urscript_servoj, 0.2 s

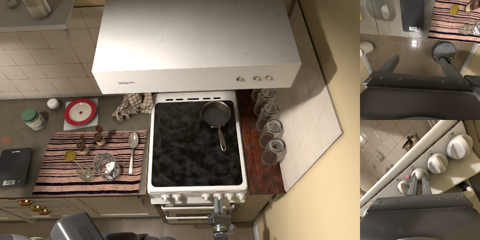R joints -35 35 97 25 28 43, 359 -455 830, 100 0 0, 0 -82 -57, 11. L joints -7 138 69 138 -98 -16, 395 562 1320, 0 0 -100, 0 -100 0, 110. Torso joints 717. Camera -21 -336 2293, 51 4 -86, -1 -100 -5
servoj([-0.6024, 0.6123, 1.7015, 0.4450, 0.4839, 0.7542]) # right
rq_move(230) # right
servoj([-0.1285, 2.4021, 1.2054, 2.4022, -1.7184, -0.2773]) # left
rq_move(0) # left
set_torso([0.717])

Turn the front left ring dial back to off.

servoj([-0.6049, 0.6131, 1.7046, 0.4477, 0.4835, 0.3458]) # right
rq_move(254) # right
servoj([-0.1269, 2.4005, 1.2059, 2.4007, -1.7190, -0.2770]) # left
